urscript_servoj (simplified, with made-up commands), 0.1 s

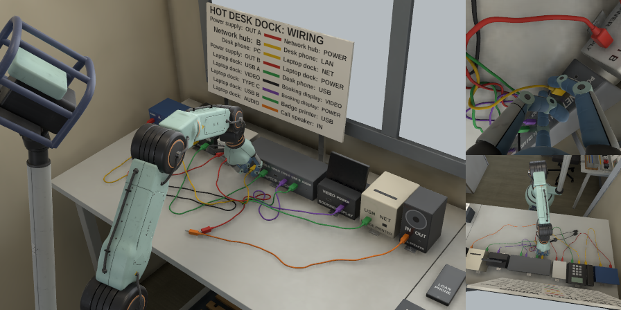R joints -13 20 82 -9 49 17, 608 118 41, 29 0 -96, 96 1 29, 28, tips 0 29 102, 17 9 147, -16 9 146. Torso joints 41. Base. Camera -504 -883 1179, 59 56 -58, 65 -76 -7
servoj([-0.2320, 0.3441, 1.4256, -0.1488, 0.8561, 0.2893])
rq_move(204)
set_thumb([0.000, 0.029, 0.102])
set_index([0.017, 0.009, 0.147])
set_middle([-0.016, 0.009, 0.146])
set_torso([0.041])
set_base([0.000, 0.000, 0.0000])

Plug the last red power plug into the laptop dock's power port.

servoj([-0.2337, 0.3343, 1.4298, -0.1493, 0.8615, 0.2904])
set_thumb([0.000, 0.029, 0.103])
set_index([0.016, 0.009, 0.146])
set_middle([-0.016, 0.009, 0.147])
